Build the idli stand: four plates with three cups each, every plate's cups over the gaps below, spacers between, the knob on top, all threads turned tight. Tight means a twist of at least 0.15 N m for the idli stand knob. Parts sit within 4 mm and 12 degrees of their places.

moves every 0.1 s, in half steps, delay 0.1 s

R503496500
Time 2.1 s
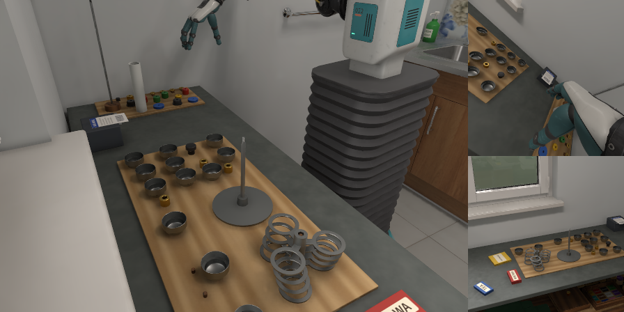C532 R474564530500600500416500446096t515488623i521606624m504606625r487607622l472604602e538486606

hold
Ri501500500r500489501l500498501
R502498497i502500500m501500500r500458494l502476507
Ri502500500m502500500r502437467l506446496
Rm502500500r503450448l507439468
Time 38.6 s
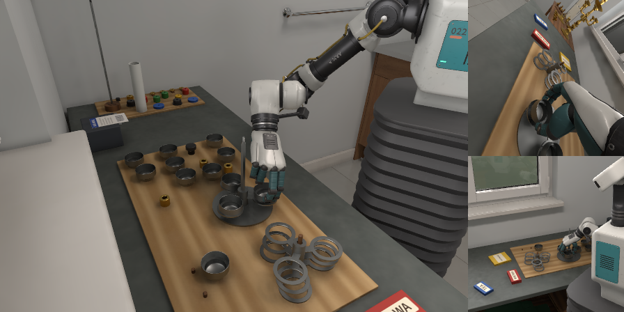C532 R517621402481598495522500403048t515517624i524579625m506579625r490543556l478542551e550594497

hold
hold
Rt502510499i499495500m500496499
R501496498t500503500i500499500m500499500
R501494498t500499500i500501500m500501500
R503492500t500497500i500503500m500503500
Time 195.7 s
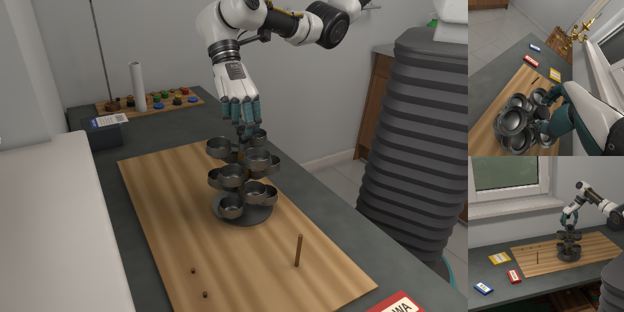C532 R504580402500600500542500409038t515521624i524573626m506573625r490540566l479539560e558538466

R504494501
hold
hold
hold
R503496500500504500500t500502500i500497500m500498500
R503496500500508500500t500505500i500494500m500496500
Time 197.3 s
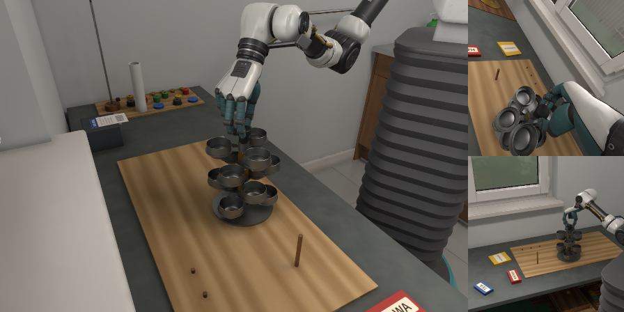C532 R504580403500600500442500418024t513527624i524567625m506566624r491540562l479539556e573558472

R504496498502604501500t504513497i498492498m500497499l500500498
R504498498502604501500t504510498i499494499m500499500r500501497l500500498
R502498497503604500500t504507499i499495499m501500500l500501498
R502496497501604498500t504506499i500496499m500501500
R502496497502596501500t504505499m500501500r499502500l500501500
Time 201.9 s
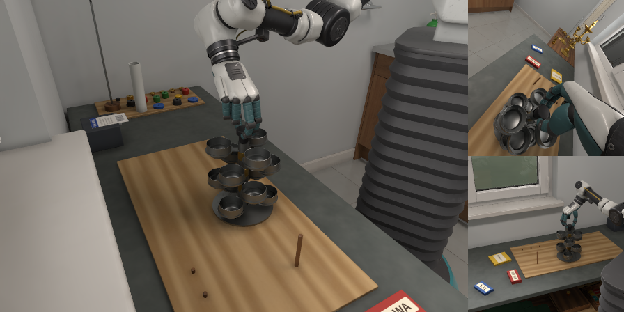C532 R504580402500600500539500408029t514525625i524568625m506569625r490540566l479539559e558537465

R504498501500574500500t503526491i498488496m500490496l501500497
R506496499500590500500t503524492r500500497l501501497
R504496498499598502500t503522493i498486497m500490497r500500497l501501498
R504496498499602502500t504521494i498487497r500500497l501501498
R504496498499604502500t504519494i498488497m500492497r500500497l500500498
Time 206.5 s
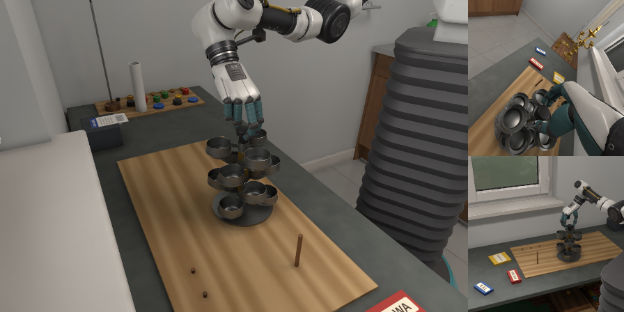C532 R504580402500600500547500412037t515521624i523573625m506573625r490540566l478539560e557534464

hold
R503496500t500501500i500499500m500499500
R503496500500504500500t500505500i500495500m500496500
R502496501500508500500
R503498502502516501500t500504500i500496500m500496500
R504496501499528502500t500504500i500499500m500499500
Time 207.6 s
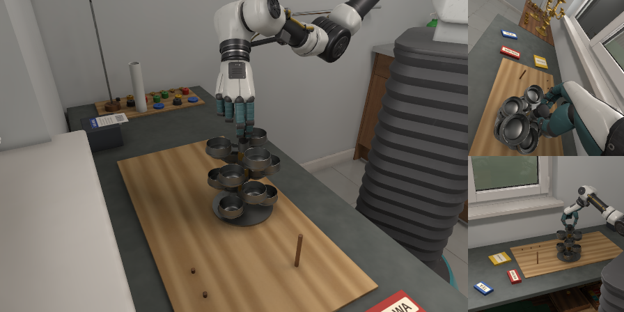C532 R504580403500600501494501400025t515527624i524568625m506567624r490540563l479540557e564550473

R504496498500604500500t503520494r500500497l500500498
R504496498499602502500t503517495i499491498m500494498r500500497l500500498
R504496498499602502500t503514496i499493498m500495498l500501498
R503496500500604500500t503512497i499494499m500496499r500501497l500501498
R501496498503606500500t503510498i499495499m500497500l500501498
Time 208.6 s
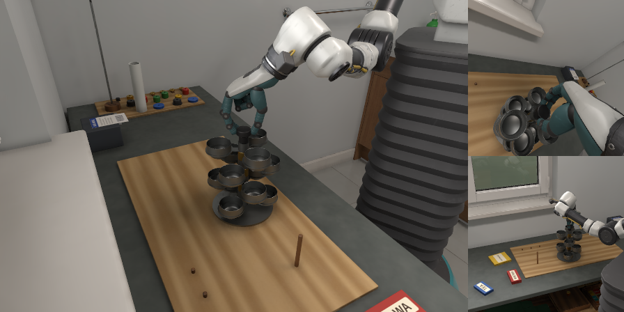C532 R504580402500600500406500535026t514525624i524567625m506566625r490542557l478542551e583549450

R503496500500564500500t505511498i500496499m500498500
R503494500501546498500t505516497i500493499m500496499
R502494501501526498500t505516496i499493498m500495498
Rt505514496r499500499
Rt505511498i499495499m500496499
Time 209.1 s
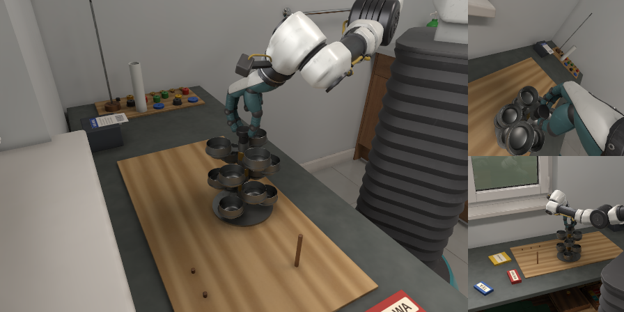C532 R504580402499600500434500576026t514526624i524567625m506567625r490543557l478542551e578532441

Rt505510498m500498499
Rt504507498i500496499
R502496501501498498500t501503500i500499500m500499500
R500496500501492498500t500499500i500501500m500501500
R501496498500482500500t500497500i500503500m500503500
R503496500500470500500t500496500i500505500m500505500
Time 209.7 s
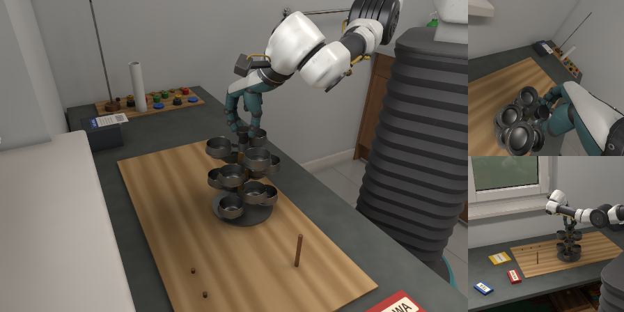C532 R504580402500600500433500575028t513524624i524567626m506567625r489542556l478542551e578532441

R504496501501450498500
R505496504501432498500t501498500r500500502l500499502
R505498504500420500500r500499504l501498503
R503496502500408500500m500501500r501497505l501497504
R502496501500400500500t501500500r501499506l501499505
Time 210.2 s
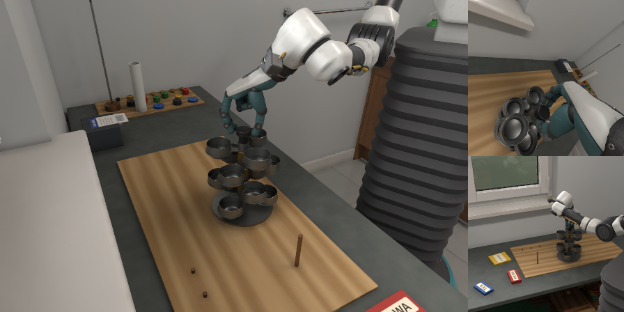C532 R504580402500600500406500534037t514521624i524572626m506572625r490542558l478541553e583549450

R502494501499398502500i500501500r500500504
R503496500499396502500r500501503l500501503
R503496500500396500500r500500502l500500502
R503496500500396500500
R503494500500398500500r500499501
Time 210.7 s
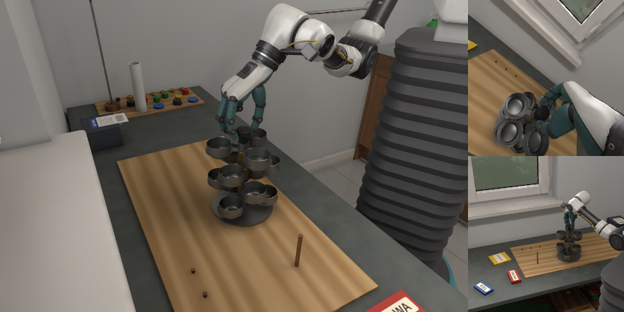C532 R504580402500600500417500445038t515521624i524573626m506573625r490541565l478539559e579559467

R504496501500396500500
R502496501498396499500r500500501
R502494501500400497500
R502494501500404497500
R503494500498412499500
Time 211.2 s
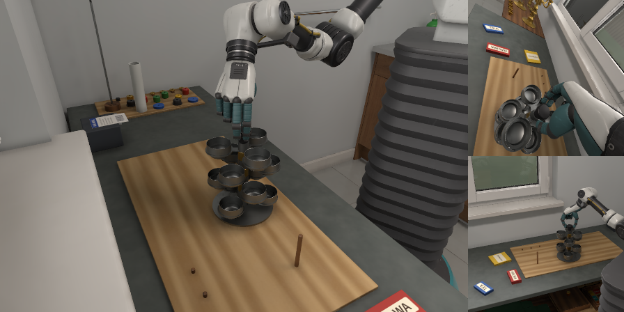C532 R504580402499600501495501400038t515521624i524573626m506573625r490540566l478539559e564550473

R504494501500432500500
R506492502500454500500
R506494502500476500500
hold
hold
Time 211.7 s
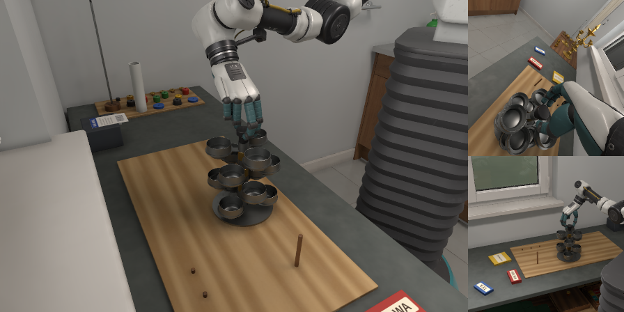C532 R504580402500600500547500412038t515521624i524573626m506573625r490540566l478539559e557534464

hold
hold
Rt500501500i500498500
R503498500500504500500t500505500i500494500m500496500
R503498500500508500500
R503496502500516500500t500505500i500496500m500496500
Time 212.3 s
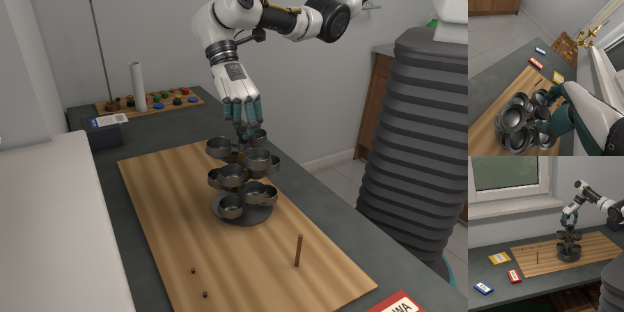C532 R504580402500600500546500411035t515522624i524571626m506572625r490540566l478539559e557534464

R503496502500530500500t500502499i500498499m500499500
R504498501500552500500t501513497i499493498m500496499r500500498l501500499
R504496501499574502500t503521494i498489497m500492497r500500497l501500497
R504496501499588502500i498489497
R506496499500596500500t503521493i498488496m500493497r500500497l501500497
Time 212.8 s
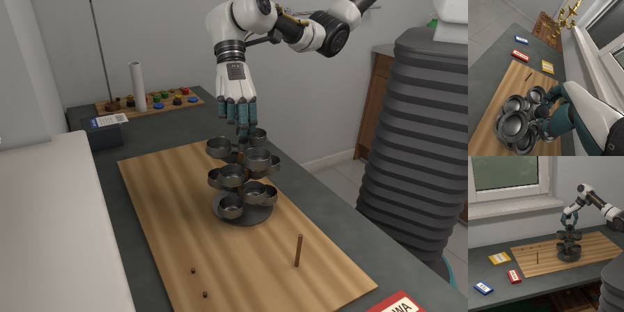C532 R504580402500600500510500401026t514527624i524568625m506567624r490540564l479539558e562547472

R504496498500600500500i498486496m499491497r500500497
R504496498500602500500t503519495i498487497m499492498l500500498
R504496498500604500500t504518495i499488497m500493498r500500497l500500498
R503496500500606500500t504518495i499489497m500494498l500500498
R503496500502604501500t504515496i499491498m500496498r499500497l500501498
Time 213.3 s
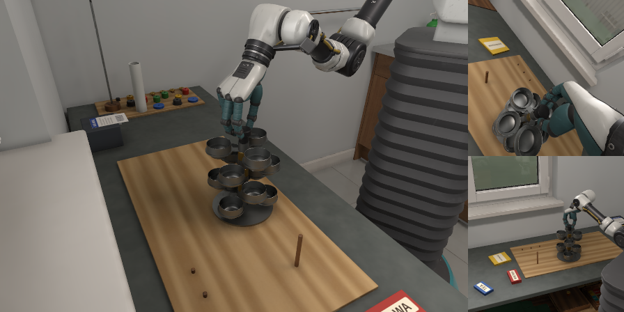C532 R504580402500600500428500431025t514527624i524567625m506566624r491540560l479539554e576559470

R501496498502604501500t503512497i498493498m500497499l500501498
R502496497502604501500t503510498i499494499m500498499r500501498
R501496498502602501500t503509499m500499500l500501499
R501496498502598501500r500501499
R501496498501588498500t503509498i499495499r499501499l500501499
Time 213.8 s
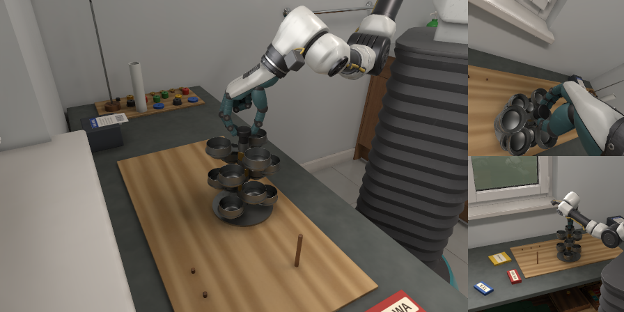C532 R504580402500600499402500518026t514525624i524567626m506566624r490541557l479541552e584553454

R501496498501580498500t504507499i499497499m501500500r499502499l500501500
R503496500503564500500t505505499m500501500r500501501l500500501
R503494500502546501500t504504499i499498499r500500502l501499502
R502494501500526500500t504505499r500499503l501499503
Rt505508498i500496499m500498499
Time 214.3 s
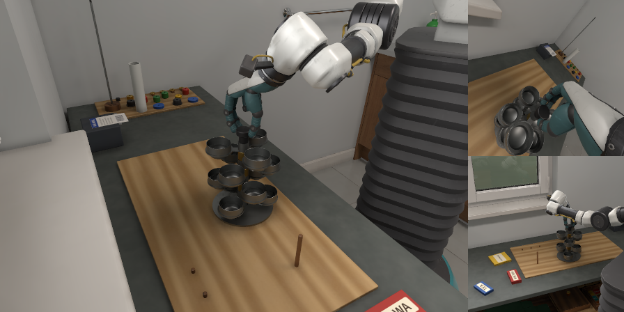C532 R504580402499600500432499573027t513525624i523567625m506568625r490542557l478541552e578534441

Rt505512498i500494499m500496499r500501500l501500500
Rt505516496i499492498m500494498r500501498l500501498
Rt503513498i499494499m500496499l500500499
R502496501501496498500t501504499i500498499m500499499r500499500
R502496501501492498500t500498500i500502500m500502500r500499501l500500501
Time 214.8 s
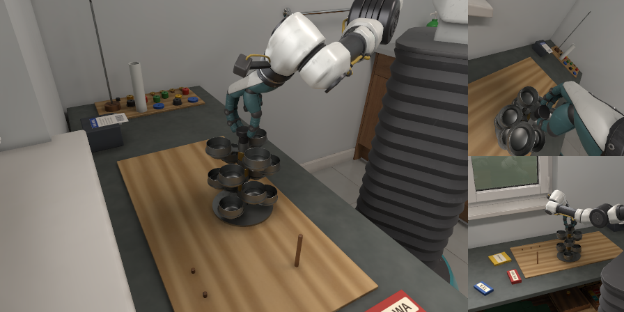C532 R504580402499600500435500576026t514526624i523566625m506567625r490542558l478541552e578532441

R503496502501484498500t500496500i500504500m500504500r500499502l500500501
R504496501501472498500t500496500i500504500m500505500r500500501
R504496501501450498500i500503500m500503500
R504496501500430500500i500503500r500500502l501499502
R505496504500418500500t501499500m500501501r500499504l501498503
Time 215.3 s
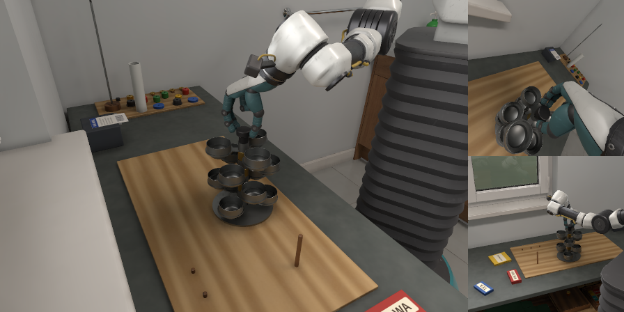C532 R504580402500600500420500560035t514521624i524571625m506572624r490541559l478541554e580540445

R503496502500408500500t501500500r500499505
R502496501500400500500l500499503
R502496501499396502500r500500502
R503496500499396502500r500500502
R503496500500398500500l500500502
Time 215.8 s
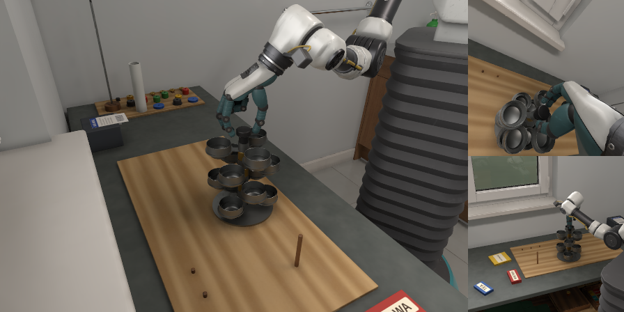C532 R504580402500600500402500480037t515521624i524573625m506573625r490540565l479539558e583557460

R503496500500396500500
R503494500500396500500
R503496500500396500500
R502496501498398499500
R502494501500400497500
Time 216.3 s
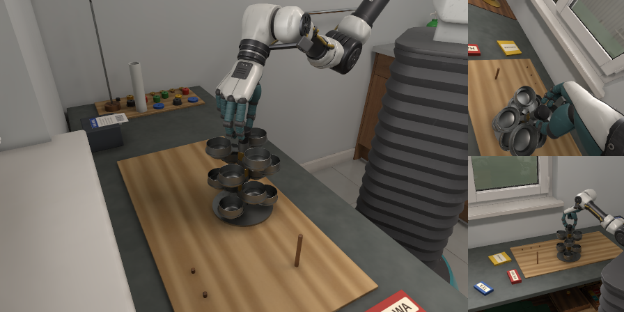C532 R504580402499600501459500409037t515521624i524573625m506573625r490540566l478539560e570556473

R502494501500404497500
R503494500498412499500
R504494501500432500500
R506494502500454500500
R506494502500476500500
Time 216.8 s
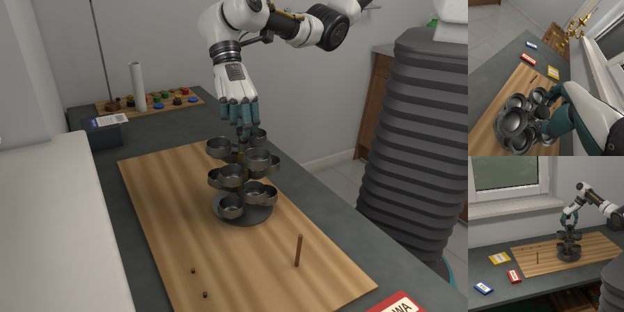C532 R504580402500600500537500407037t515521624i524573625m506573625r490540566l478539560e558538466

hold
hold
hold
hold
Rt500501500i500499500m501499500
R504496501500504500500t500505500i500495500m501495500
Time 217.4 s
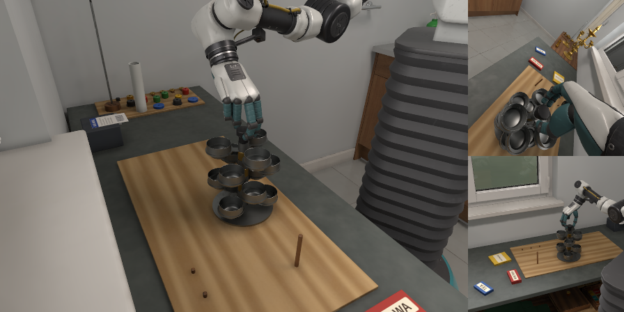C532 R504580402500600500547500412037t515521624i524573625m506573625r490540566l478539560e557534464

R504498501500508500500m500495500
R503498502500516500500t500505500i500495500m500495500
R503496502500528500500t501507499m500497499r500500499l501500499
R504496501500552500500t502516496i499493498m500493497r500500497l501501497
R504498501500574500500t503522493i498490497m499490496
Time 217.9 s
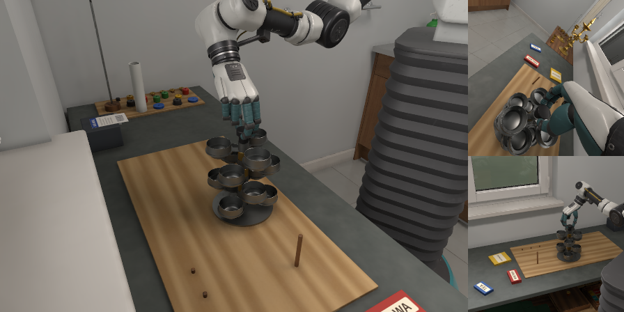C532 R504580402500600500536500407028t514525624i524568626m506568626r490540566l479539560e558539467

R504498501499588502500t502517495i499492497m499492497r500500497l501500497
R503496500499596502500i499490498m500492498r500500497l501500498
R504496498500602500500t502515496i499491498r500500497l500500498
R504496498500606500500r500500497l500500498
R504496498500604500500t502514497i499492498m500493498r500500497l500500498
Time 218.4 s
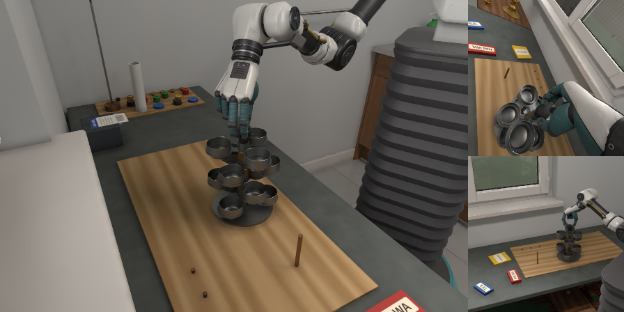C532 R504580402500600500458500409025t515527624i524567625m506567625r490540561l479539555e570556474

R503496500500602500500t502511497i499494498m500495498l500501498
R503496500502604501500t502510498i499495499m500496499r500501498l500501498
R503496500502604501500t502508498i499496499m499497499
R501496498502604501500t502507498i499497499l500501499
R501496498503602500500t502507499r499501499
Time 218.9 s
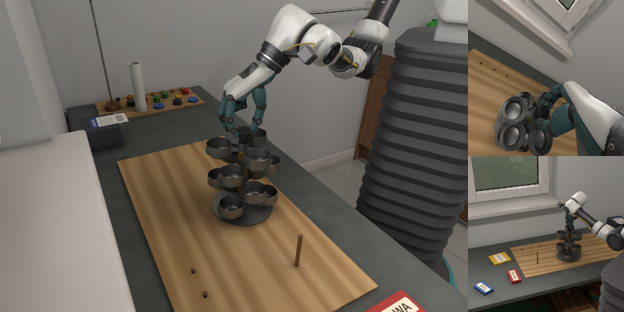C532 R504580402500600499402500481026t515526624i524567625m506567625r491541558l479540552e583558460

R503496500501598498500m500498499
R503496500500588500500t502512497i499495499m500496498r499502499
R503496500502580501500t503513497
R503496500503564500500r500501499
R503494500501546498500t504513497i500494499m500495499l500501499
